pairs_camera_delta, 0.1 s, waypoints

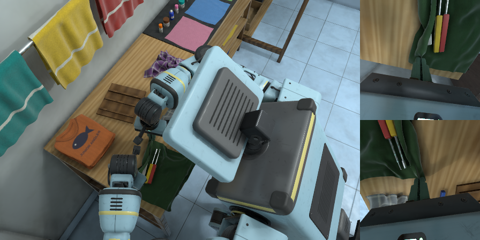R -111 67 1079, -3 47 88, -97 -21 9, 3. L -173 231 987, -3 45 89, 87 45 -20, 2. Base. Camera 1811, -2 -48 -88

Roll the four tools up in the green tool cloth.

R: position x=-3 y=-9 z=-13 rotation rx=-0.3 ry=+4.2 rz=+3.2 grip=+2 | L: position x=-8 y=-12 z=-15 rotation rx=-0.8 ry=+1.7 rz=-0.9 grip=+2 | base forward=+0 left=+0 turn_left=+0.0
